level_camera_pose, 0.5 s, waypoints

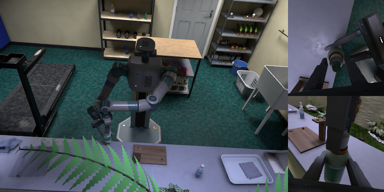R -199 1260 949, 60 38 -71, -76 0 -65, 53. L -204 1192 957, 0 100 1, -35 -1 94, 48. Base. Camera 1388, 5 65 76, 100 -7 0
R450815487560538429424500435053 L449798489500600501465499594048 B500500500

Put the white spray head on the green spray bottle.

R450815487560538429424500435043 L449798489500600501400500501048
